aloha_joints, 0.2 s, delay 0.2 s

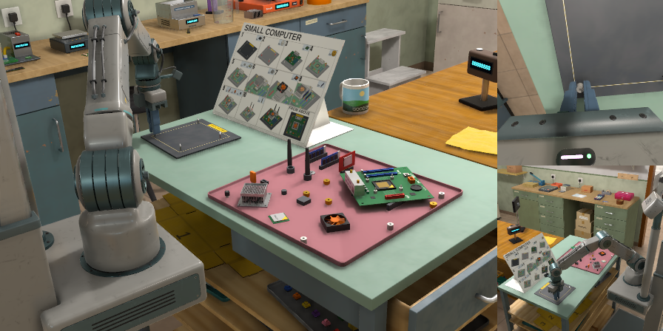R joints -62 45 -7 78 5 58 53, 383 519 32, 0 0 -100, 2 -100 0, 11. Torso joints 413. Base. Camera -265 -983 626, 49 77 -41, 83 -56 -6
[-1.087, 0.778, -0.119, 1.353, 0.095, 1.013, 0.931, 0.10, 0.413, 0.000, 0.000, 0.000]

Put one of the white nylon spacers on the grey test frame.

[-1.086, 0.789, -0.117, 1.355, 0.097, 1.001, 0.929, 0.00, 0.413, 0.000, 0.000, 0.000]
